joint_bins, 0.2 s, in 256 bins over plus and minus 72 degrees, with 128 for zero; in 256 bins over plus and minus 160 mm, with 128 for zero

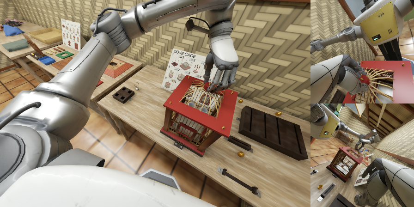R joints 77 101 -72 79 161 -87 -82, 513 -512 326, 6 34 -94, 16 93 34, 36, tips 13 15 134, 16 87 136, 7 47 80, -11 44 72. L joints 94 32 -55 95 135 -89 -60, 479 -74 335, -2 -2 -100, 86 50 -3, 23, tips 16 -34 136, 26 -73 137, 7 -75 139, -11 -82 131. Torso joints 669. Base. Camera 129 22 583, 61 20 -77, 31 -95 0

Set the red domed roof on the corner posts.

128 128 128 128 128 128 128 87 128 128 128 128 128 128 128 128 128 128 128 128 128 128 128 128 128 128 128 22 127 133 129 128 128 128 128 128 128 128 128 128 128 128 128 128
